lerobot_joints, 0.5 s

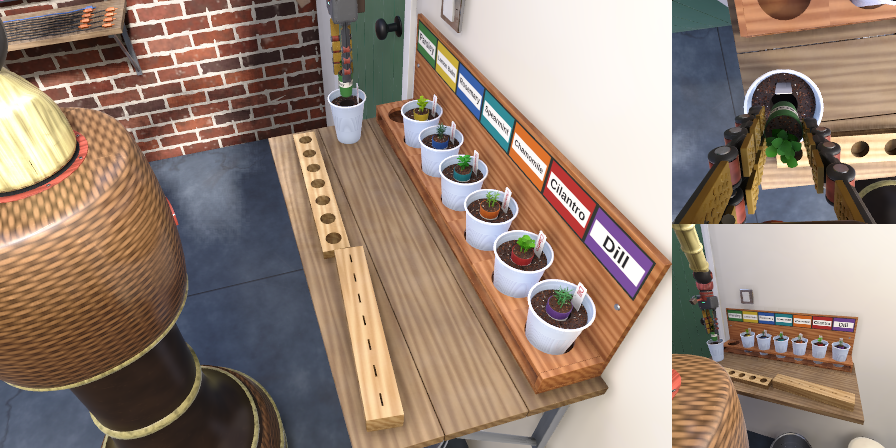R joints -15 36 27 74 0 43 35, 679 169 187, 0 0 -100, -34 -94 0, 32. Torso joints 419. Base. Camera 168 -741 722, 32 64 -70, 86 -50 -6
{"j1.pos": -14.5, "j2.pos": 36.3, "j3.pos": 27.1, "j4.pos": 73.6, "j5.pos": 0.0, "j6.pos": 42.7, "j7.pos": 34.6, "grip.pos": 24, "t1.pos": 419.0, "forward.pos": 0.0, "left.pos": 0.0, "turn_left.pos": 0.0}

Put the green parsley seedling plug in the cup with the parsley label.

{"j1.pos": -14.3, "j2.pos": 40.1, "j3.pos": 28.4, "j4.pos": 71.9, "j5.pos": 0.5, "j6.pos": 39.0, "j7.pos": 35.0, "grip.pos": 23, "t1.pos": 419.0, "forward.pos": -0.1, "left.pos": -0.1, "turn_left.pos": 0.0}
